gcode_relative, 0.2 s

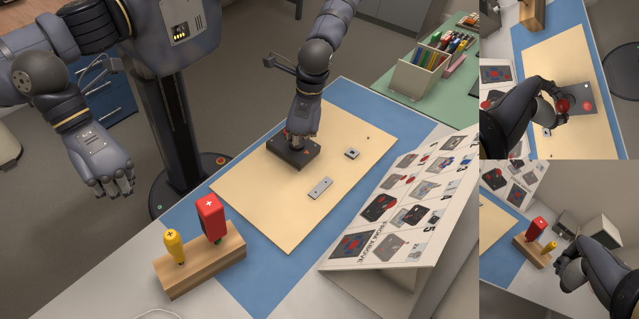R 419 -380 1111, 0 0 -100, 100 0 0, 0, tips 21 44 80, 17 47 124, 7 43 74, -10 40 67, -22 39 60. L 464 62 961, -18 44 -88, -32 82 47, 35, tips 15 -22 125, 24 -71 125, 6 -72 126, -10 -41 64, -21 -38 59. Base. Camera 819 -462 1585, -48 42 -77, 70 71 -5

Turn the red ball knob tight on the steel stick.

T1 G91 G1 X0.0 Y0.0 Z0.0 A0.0 B0.0 C0.0 S0.5
T2 G91 G1 X1.5 Y0.7 Z0.9 A0.0 B0.1 C24.7 S34.9
T2 M100 (ring) 0.0 1.0 0.8
